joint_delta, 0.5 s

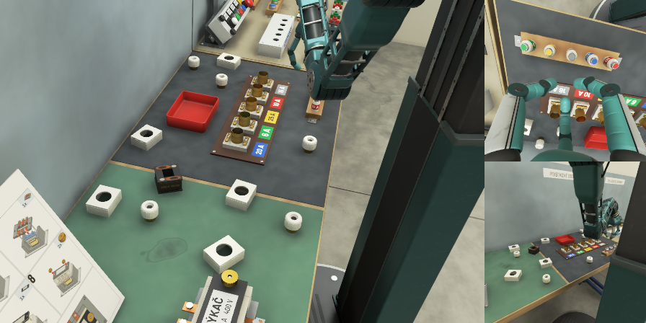R joints 87 25 97 -25 -90 -146, 62 -470 102, 0 0 -100, 62 79 0, 33, tips 0 -25 152, 21 12 152, -21 12 152. Torso joints 667. Base. Camera 423 771 749, -12 -77 -62, -99 10 8

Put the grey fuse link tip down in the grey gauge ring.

R548476507471488551499t500501500i500500500m500500500 B500500500
